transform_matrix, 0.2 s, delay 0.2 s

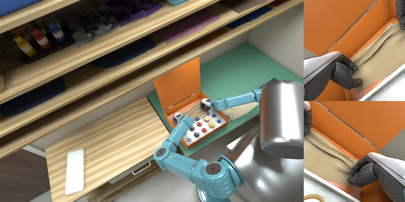R 494 -97 22, 3 11 -99, 100 -9 2, 8, tips 16 35 125, 21 58 126, 4 58 125. L 499 112 22, -3 0 -100, -100 1 3, 27, tips 15 -26 125, 21 -67 125, 4 -67 125. Base. Camera 26 399 1178, 54 -15 -83, -48 -86 -16
right matrix: 0.092 0.995 0.028 0.494 0.990 -0.094 0.107 -0.097 0.109 0.018 -0.994 0.022; gripper: 0.008; thumb: 0.016 0.035 0.125; index: 0.021 0.058 0.126; middle: 0.004 0.058 0.125
left matrix: -0.006 -1.000 -0.027 0.499 -1.000 0.006 0.005 0.112 -0.004 0.028 -1.000 0.022; gripper: 0.027; thumb: 0.015 -0.026 0.125; index: 0.021 -0.067 0.125; middle: 0.004 -0.067 0.125
base: 0.000 0.000 0.000

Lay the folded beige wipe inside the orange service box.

right matrix: 0.093 0.995 0.023 0.488 0.990 -0.095 0.107 -0.097 0.108 0.013 -0.994 0.019; gripper: 0.000; thumb: 0.016 0.046 0.122; index: 0.021 0.048 0.123; middle: 0.004 0.054 0.124
left matrix: -0.006 -0.999 -0.033 0.499 -1.000 0.005 0.006 0.113 -0.005 0.034 -0.999 0.019; gripper: 0.028; thumb: 0.015 -0.027 0.124; index: 0.022 -0.069 0.125; middle: 0.005 -0.069 0.126
